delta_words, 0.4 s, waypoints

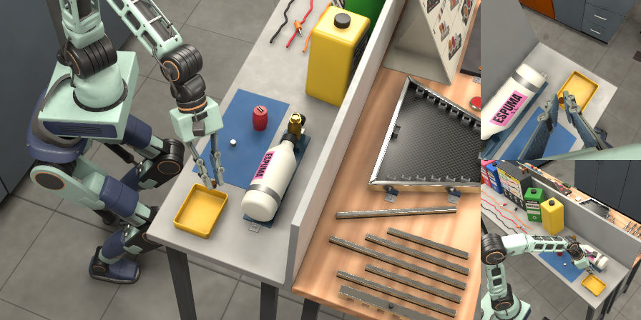R -71 1177 820, 20 90 -40, -89 0 -46, 14. Base. Camera 1278, -1 80 60, 100 1 0

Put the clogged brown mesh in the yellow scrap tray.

R left 28 down 33 near 26 cw 5 close 14 B500500500
